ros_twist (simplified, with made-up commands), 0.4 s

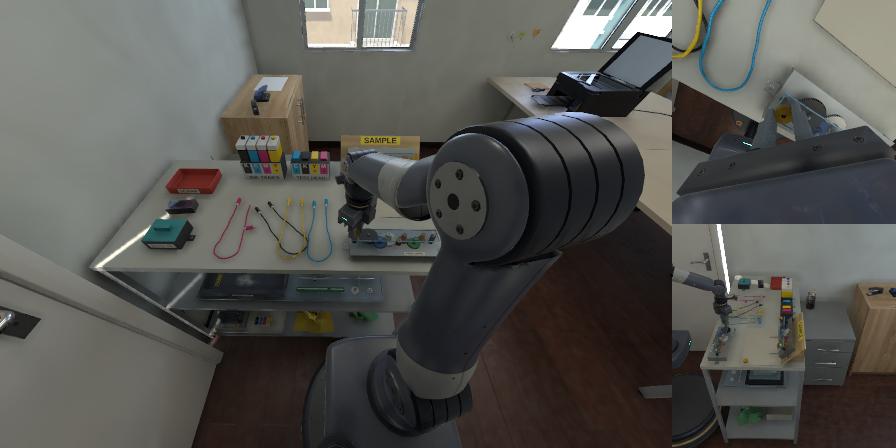R 421 96 79, 0 0 -100, 77 -64 0, 23. Base. Head 0 50. Camera 18 154 594, 64 0 -77, 0 -100 0

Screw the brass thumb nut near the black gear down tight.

twist: {linear: {x: 0.002, y: 0.000, z: 0.000}, angular: {x: 0.00, y: 0.00, z: -0.82}}
gripper: {position: 0.018}
cmd_vel: {linear: {x: 0.000, y: 0.000}, angular: {z: 0.000}}
head: {pan: 0.00, tilt: 0.00}
